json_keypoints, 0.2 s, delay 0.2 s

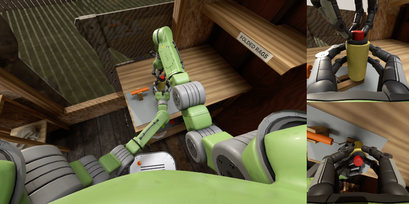R 612 -103 948, 0 0 -100, 61 -79 0, 17, tips 18 -17 146, 18 16 147, -18 23 147, -18 -22 147. L 595 -117 893, 99 -12 0, -12 -99 0, 47, tips 18 30 146, 18 -33 147, -18 -33 146, -18 31 146. Base. Camera 99 -7 1513, 49 -5 -87, -10 -100 0
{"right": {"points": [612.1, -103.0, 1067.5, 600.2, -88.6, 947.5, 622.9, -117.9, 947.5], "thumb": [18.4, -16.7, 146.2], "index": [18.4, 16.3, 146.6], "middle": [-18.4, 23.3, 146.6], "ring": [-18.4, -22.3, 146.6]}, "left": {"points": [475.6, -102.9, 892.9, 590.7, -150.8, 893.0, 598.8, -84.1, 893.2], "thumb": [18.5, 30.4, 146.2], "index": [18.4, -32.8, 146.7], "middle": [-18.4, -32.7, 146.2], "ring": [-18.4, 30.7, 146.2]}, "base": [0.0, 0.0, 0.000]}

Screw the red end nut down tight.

{"right": {"points": [615.5, -112.9, 1067.0, 613.0, -97.8, 947.1, 616.2, -127.8, 947.0], "thumb": [18.4, -11.2, 145.0], "index": [18.4, 8.9, 144.4], "middle": [-18.4, 15.1, 144.6], "ring": [-18.4, -11.7, 144.8]}, "left": {"points": [475.8, -103.0, 892.8, 591.8, -143.5, 892.8, 598.1, -91.7, 893.0], "thumb": [18.4, 15.4, 142.2], "index": [18.4, -10.9, 140.8], "middle": [-18.4, -11.7, 140.3], "ring": [-18.4, 11.6, 141.2]}}
